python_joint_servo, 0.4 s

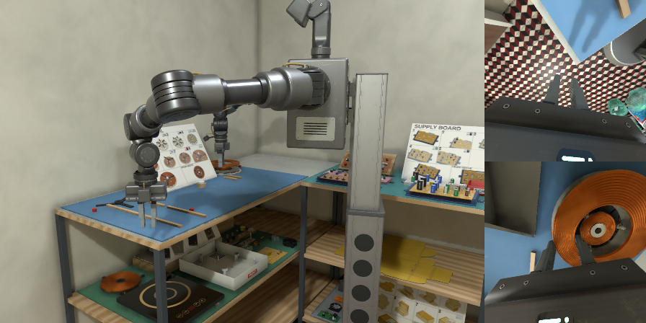R joints 90 43 -122 58 -62 17 -79, 585 -512 899, 0 0 -100, 14 -99 0, 38. L joints 90 51 -111 97 -69 -3 -115, 499 399 914, 0 0 -100, -94 -35 0, 20. Torso joints 812. Base. Camera -57 1348 1312, 27 -94 -20, -96 -27 -1
right.servo_j([1.566, 0.750, -2.132, 1.004, -1.079, 0.291, -1.384])
right.gripper.move(0.038)
left.servo_j([1.565, 0.895, -1.937, 1.692, -1.201, -0.047, -1.999])
left.gripper.move(0.020)
torso.move(0.812)
base.move(0.000, 0.000, 0.000)

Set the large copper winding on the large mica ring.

right.servo_j([1.528, 0.741, -2.131, 0.987, -1.049, 0.277, -1.382])
right.gripper.move(0.029)
left.servo_j([1.565, 0.897, -1.937, 1.694, -1.200, -0.048, -2.000])
